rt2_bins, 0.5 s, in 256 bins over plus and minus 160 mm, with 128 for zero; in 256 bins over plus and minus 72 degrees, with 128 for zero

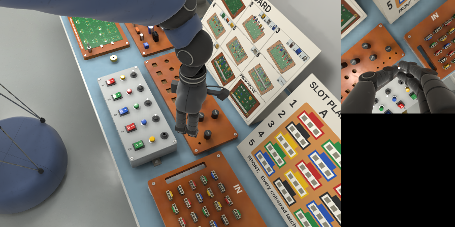R 659 -731 111, -1 -8 -100, -75 -66 6, 0, tips 0 -9 177, 15 10 178, -15 8 177. Base. Camera 393 -1055 779, 29 48 -83, 85 -52 1

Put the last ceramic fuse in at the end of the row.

0 81 161 123 128 128 113 254 128 128 128 128 128 128 128 128 128 128 128 128
